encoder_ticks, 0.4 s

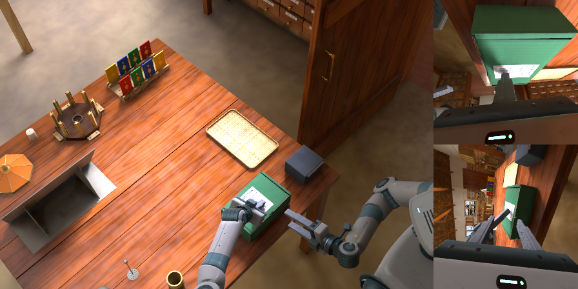R joints 33 15 -92 126 -41 -104 -12, 489 21 152, 95 5 -31, -31 -2 -95, 65. L joints 67 38 -93 96 91 -33 -30, 627 32 99, 16 -69 -71, 98 22 0, 0. Torso joints 808. Base. Camera 14 688 1848, 45 -34 -83, -67 -74 -6
2424,2219,997,3477,1581,860,1908,65,2808,2477,993,3135,3079,1670,1709,0,808,0,0,2048

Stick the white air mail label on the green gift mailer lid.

2406,2319,1132,3590,1679,902,1824,100,2857,2566,1037,3179,3180,1597,1645,67,808,0,0,2048
